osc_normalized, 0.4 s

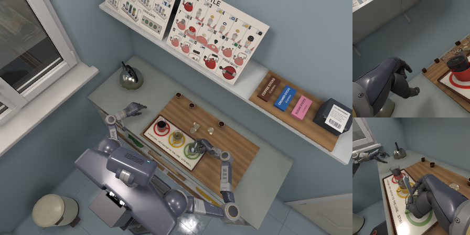R 454 -104 965, -50 56 -66, 73 68 2, 0, tips 18 35 106, 19 57 108, 6 45 63, -10 43 56, -22 42 51. L 455 342 952, 66 -24 -71, -66 24 -71, 32, tips 15 -14 125, 15 -79 126, 6 -44 74, -10 -40 66, -22 -39 60. Base. Camera -5 -210 2347, 37 22 -91, 60 -80 5

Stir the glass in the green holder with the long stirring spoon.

[0.072, 0.031, 0.000, 0.000, 0.000, 0.000, 1.00, 0.000, 0.000, 0.000, 0.000, 0.000, 0.000, 0.000, 0.000, 0.000, 0.000, 0.000, 0.000, 0.000, 0.000, 0.000, 0.000, 0.000, 0.000, 0.000, 0.000, 0.000, 0.34, 0.000, 0.000, 0.000, 0.000, 0.000, 0.000, 0.000, 0.000, 0.000, 0.000, 0.000, 0.000, 0.000, 0.000, 0.000, 0.000, 0.000, 0.000]
